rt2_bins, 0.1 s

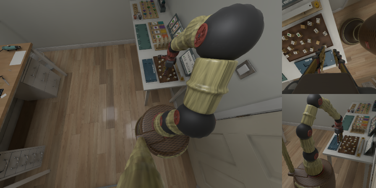R 455 -153 158, 0 0 -100, -91 41 0, 31. Base. Camera 30 177 869, 36 -9 -93, -25 -97 0

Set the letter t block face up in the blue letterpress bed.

0 131 115 117 128 128 98 196 128 128 128
